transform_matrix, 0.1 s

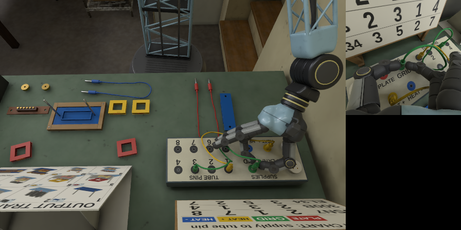R 942 389 95, 69 -35 -64, -39 -92 7, 10, tips 0 -19 158, 30 117 163, 0 14 159, -30 115 165. Camera 1130 193 678, -48 -7 -88, -12 99 -2
matrix: 0.613 -0.393 0.685 0.942 -0.201 -0.916 -0.346 0.389 0.764 0.075 -0.641 0.095; gripper: 0.010; thumb: 0.000 -0.019 0.158; index: 0.030 0.117 0.163; middle: 0.000 0.014 0.159; ring: -0.030 0.115 0.165

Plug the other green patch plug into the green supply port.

matrix: 0.713 -0.393 0.580 0.945 -0.244 -0.915 -0.320 0.388 0.657 0.087 -0.749 0.105; gripper: 0.019; thumb: 0.000 -0.022 0.157; index: 0.030 0.124 0.157; middle: 0.000 0.019 0.160; ring: -0.030 0.124 0.157
